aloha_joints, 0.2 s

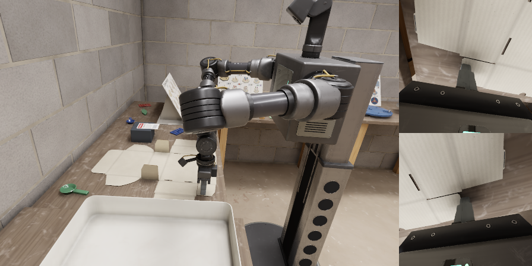R joints 87 25 -115 118 -69 -15 1, 407 -183 12, 0 -1 -100, 0 -100 1, 0. L joints 90 27 -119 120 -65 -14 0, 405 198 15, 0 1 -100, 0 -100 -1, 0. Torso joints 716. Base. Camera 397 924 581, 4 -91 -41, -100 -7 5
[1.564, 0.464, -2.081, 2.091, -1.127, -0.251, 0.004, 0.00, 1.513, 0.432, -2.003, 2.061, -1.200, -0.255, 0.020, 0.00, 0.716, 0.000, 0.000, 0.000]

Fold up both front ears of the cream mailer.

[1.555, 0.467, -2.081, 2.083, -1.117, -0.255, -0.008, 0.00, 1.521, 0.427, -1.992, 2.068, -1.197, -0.245, 0.030, 0.00, 0.715, 0.000, 0.000, 0.000]
